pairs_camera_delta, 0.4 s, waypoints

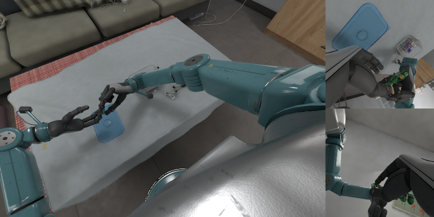R -213 5 434, -51 85 -16, -27 -33 -90, 7, tips 17 30 124, 16 60 126, 6 45 63. L -268 9 451, 82 -57 -4, -27 -33 -91, 42, tips 15 -18 124, 21 -76 125, 4 -75 125. Camera 566, 0 -44 -90

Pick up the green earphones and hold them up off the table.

R: position x=+0 y=+0 z=+0 grip=-7 thumb thumb_x=+0 thumb_y=+10 thumb_z=-2 index index_x=+1 index_y=-9 index_z=-3 middle middle_x=+0 middle_y=+0 middle_z=+0 | L: position x=+38 y=-28 z=+2 rotation rx=-2.5 ry=+0.5 rz=-0.1 grip=-1 thumb thumb_x=+0 thumb_y=+1 thumb_z=+0 index index_x=+0 index_y=+0 index_z=+0 middle middle_x=+0 middle_y=+0 middle_z=+0
